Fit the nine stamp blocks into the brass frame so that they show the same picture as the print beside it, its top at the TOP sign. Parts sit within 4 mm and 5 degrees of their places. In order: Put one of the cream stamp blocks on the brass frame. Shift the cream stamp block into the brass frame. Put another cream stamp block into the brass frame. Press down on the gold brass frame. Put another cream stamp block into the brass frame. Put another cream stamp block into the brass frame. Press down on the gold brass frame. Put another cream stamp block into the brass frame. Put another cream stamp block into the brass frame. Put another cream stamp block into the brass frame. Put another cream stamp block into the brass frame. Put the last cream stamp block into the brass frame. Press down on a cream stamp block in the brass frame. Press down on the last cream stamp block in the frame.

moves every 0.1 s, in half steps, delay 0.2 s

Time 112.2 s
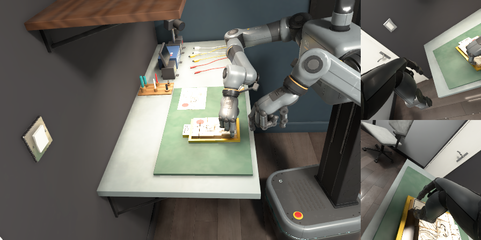C537 R529692488498600499464498407013t517525624i525564625m506545563r486542556e550648602 L549643431500600500599500512045t517496624i527411625m506457575r487460566e647639403

hold
hold
R500500500
hold
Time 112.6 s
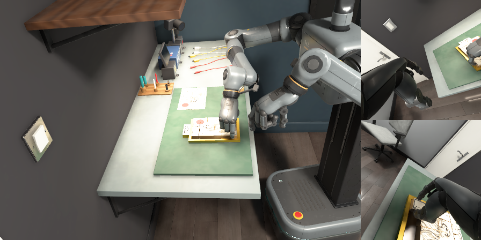C537 R529693488498600499464498407013t516525624i525564625m506545563r486542556e550649601 L549643431500600500599500512045t517496624i527411625m506457575r487460566e647639403

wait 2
Rt504518495i498482494
Rt502508499i499492498
R502500499t500499500i500501500
hold
Rt500498500i500501500
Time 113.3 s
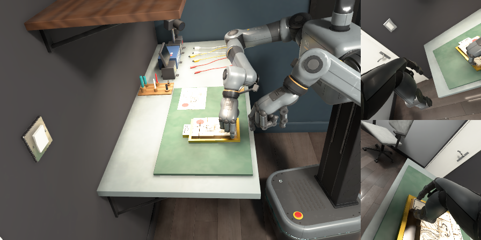C537 R529693488498600499464498407014t516524624i525565625m506545563r486542556e550648601 L549643431500600500599500512045t517496624i527411625m506457575r487460566e647639403

Rt500498500i500502500
Rt501496500i501505500m500500501r500500501
Rt501492500i501510500m500499505r500499505
Rt501495500i501508500m500500506r500498506
Rm500500506r500498507
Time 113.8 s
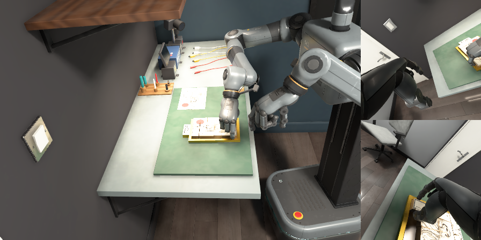C537 R529693488498600499464498407022t517520624i526571625m506545564r487542558e550649601 L549643431500600500599500512045t517496624i527411625m506457575r487460566e647639403

Ri500501500m500500506r500499505
Rm500500505r500500504
Rm500499504
hold
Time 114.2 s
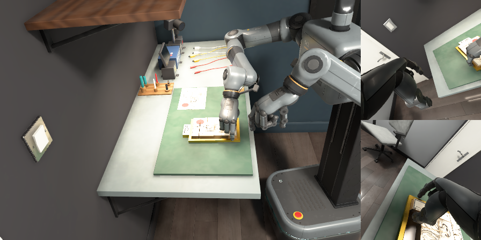C537 R529693488498600499464498407027t517517624i526576625m506544572r487540565e550649601 L549643431500600500599500512045t517496624i527411625m506457575r487460566e647639403

R500500500500498500500
Rm500500501
R500498500
R500496500
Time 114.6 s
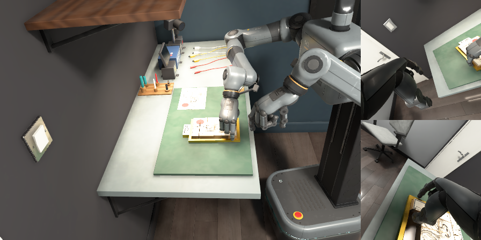C537 R529693488498600499465498406027t517517624i526576625m506543574r487540566e550648601 L549643431500600500599500512045t517496624i527411625m506457575r487460566e647639403

R500496500
R501488502
R501478502
R503464510500496500500
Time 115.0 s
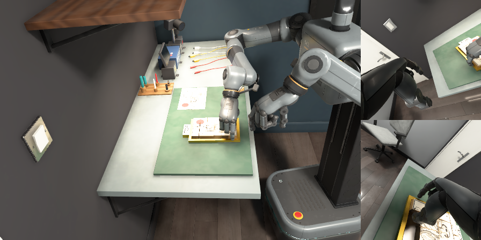C537 R529692488498600499465498406027t517517624i526576625m506544575r487540566e550648601 L549643431500600500599500512045t517496624i527411625m506457575r487460566e647639403

R504454527500492500500
R511464559499480498500
R518484594501468497500
R522496616501462497500
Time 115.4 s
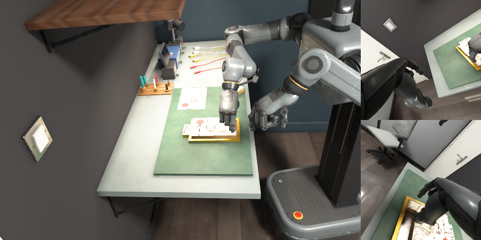C537 R531684495498600498473498404027t517517624i526576625m506544575r487540566e552643608 L549643431500600500599500512045t517496624i527411625m506457575r487460566e647639403

R524498624501458497500
R525500626501458497500
R527500625501458497500
R527500625501456497500
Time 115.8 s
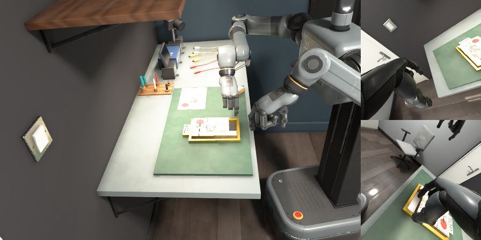C537 R536683521499600499502499400027t517517624i526576625m506544575r487540566e565637629 L549642431500600500599500512045t517496624i527411625m506457575r487460566e647639403

R525500626501456497500e572460556 Le500498500
R525500626501458497500
R524500624504458498500
R521508610504462498500
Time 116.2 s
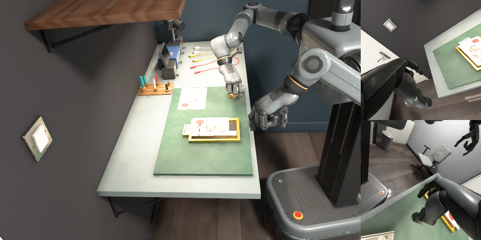C537 R541683548499600498534499406027t517517624i526576625m506544575r487540566e581628642 L549642431500600500599500512045t517496624i527411625m506457575r487460566e647639403

R517516588501470497500
R511522553501482497500
R504524522502492499500
R501518506
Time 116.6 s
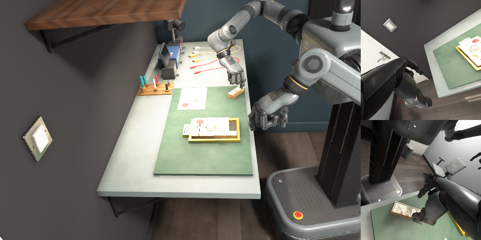C537 R545686567500600499553499415027t517517624i526576625m506544575r487540566e591624646 L549642431500600500599500512045t517496624i527411625m506457575r487460566e647639403

R501508502
hold
R500502500
hold
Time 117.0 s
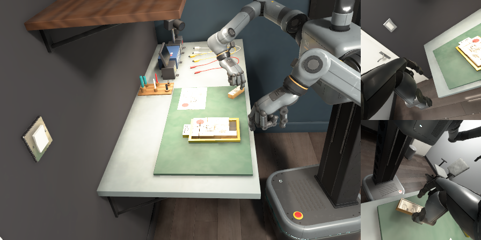C537 R545688568500600500554500416027t517517624i526576625m506544575r487540566e591624646 L549643431500600500599500512045t517496624i527411625m506457575r487460566e647639403

hold
hold
R501506502
R501514502502498499500
R500520500
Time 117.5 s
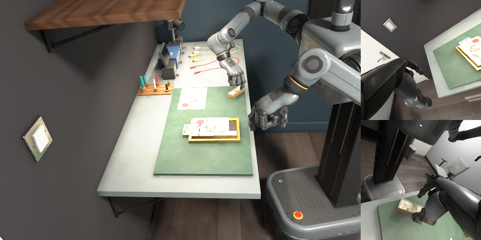C537 R545689568500600500554500416027t517517624i526576625m506544575r487540566e590625646 L549643431500600500599500512045t517496624i527411625m506457575r487460566e647639403

R500524500
R500520500
R500514500
hold
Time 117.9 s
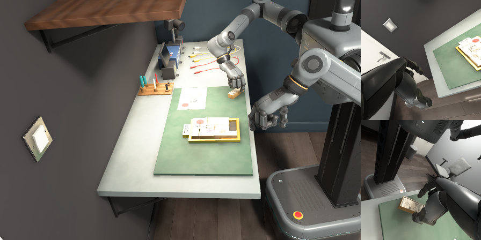C537 R545693568501600501555500417027t517517624i526576625m506544575r487540566e589627646 L549643431500600500599500512045t517496624i527411625m506457575r487460566e647639403

hold
hold
Rt500506500i500493500
Rt500512500i499488500
Rt500512500i499487500
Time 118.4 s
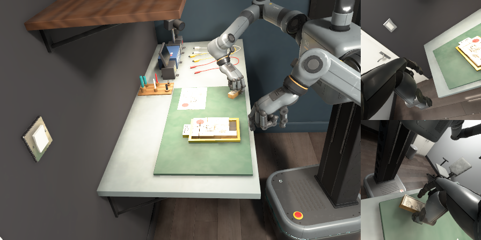C537 R545694568501600501555500417026t517517624i526576625m506544575r487540566e589627646 L549643431500600500599500512045t517496624i527411625m506457575r487460566e647639403

Rt500507500i499493500
Rt500503499i499495498
Rt501511496i499487495m500500497r500500498
Rt502519494i498481492r500500497
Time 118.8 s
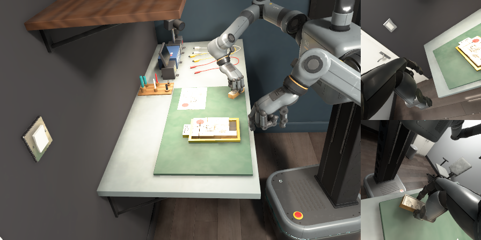C537 R545694568501600501555500416014t517525624i525566626m506544575r487540566e589627646 L549642431500600500599500512045t517496624i527411625m506457575r487460566e647639403

Rt503521494i499481493m500500497
R500494500t504522494i499480493m500500497r500500497
R500482500m500500497r500500497
R500462496500498500500m500500497
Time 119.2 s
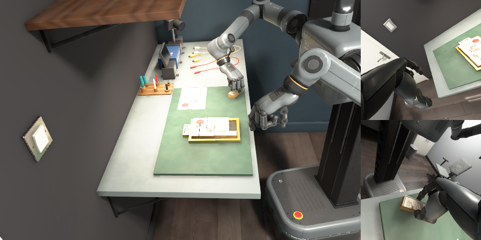C537 R545694568501600501555500417012t515525623i525564624m506544572r487540564e589627646 L549643431500600500599500512045t517496624i527411625m506457575r487460566e647639403

R498442487500496500500t505521494m500500497r500500497
R493442459500488500500e465500484
R486462422500476500500m500500497r500501497
R479484394500468500500
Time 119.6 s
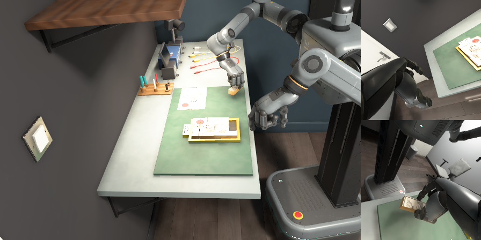C537 R545685566500600501557500418012t515526623i525564625m506544568r487540560e586626645 L549642431500600500599500512045t517496624i527411625m506457575r487460566e647639403

R477496377500464500500m500500497r500501498
R479500372500462500500
R481500371500462500500e402532379
R479500372500462500500m500501499r500501499e416516367
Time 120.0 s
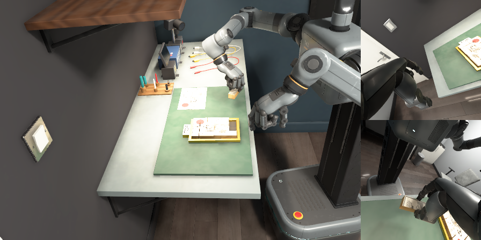C537 R540682542500600501576500434012t515526623i525564625m506544565r487542557e562638626 L549643431500600500599500512045t517496624i527411625m506457575r487460566e647639403

R479500372498462501500e432508359
R481504385499466503500
R484508405499472503500
R490510436498482501500
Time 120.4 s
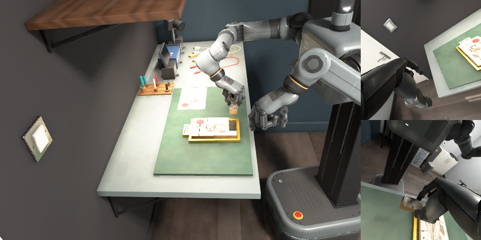C537 R536682514501600502591500459012t515526623i525564625m506545564r486543556e547641596 L549643431500600500599500512045t517496624i527411625m506457575r487460566e647638403

R496512473498492501500t506521494
R497508495
R498506501
hold
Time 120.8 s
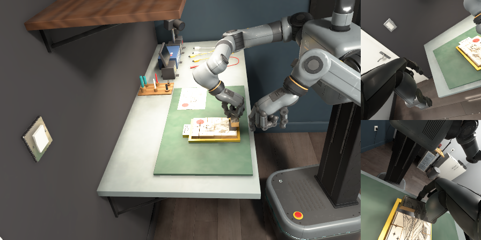C537 R534684503500600502595501469012t515526623i525564625m506545564r486543556e546642585 L549643431500600500599500512045t517496624i527411625m506457575r487460566e647639403

hold
hold
hold
hold
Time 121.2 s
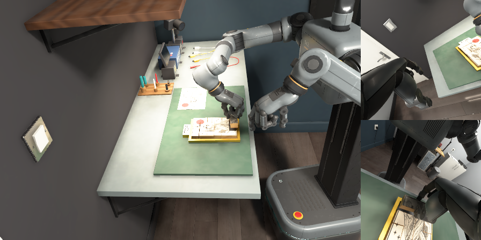C537 R534685503500600501595501469012t516526623i525564625m506545564r486543556e546642586 L549643431500600500599500512045t517496624i527411625m506457575r487460566e647639403

hold
hold
R500502500499502498500
R498506501496508496500
R498508501495508494500
